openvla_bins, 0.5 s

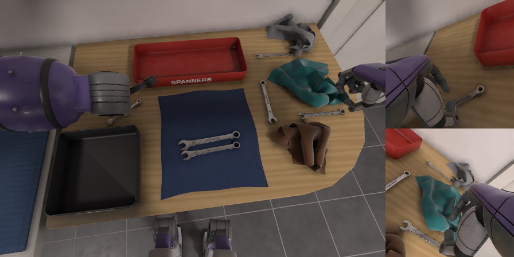R 387 -78 486, 1 40 92, -12 -91 40, 9, tips 17 30 106, 18 64 108, 6 43 75, -10 40 66. L -205 -59 543, 0 41 91, 69 66 -30, 8, tips 17 -30 107, 18 -63 108, 7 -43 74, -10 -41 66. Base. Head 0 66. Camera 496, 0 -41 -91

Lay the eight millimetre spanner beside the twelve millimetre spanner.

127 129 128 127 126 131 24 128 128 128 128 128 128 128 128 128 128 128 128 128 129 130 128 128 128 21 128 128 128 128 128 128 128 128 128 128 128 128 128 128 128 128 128
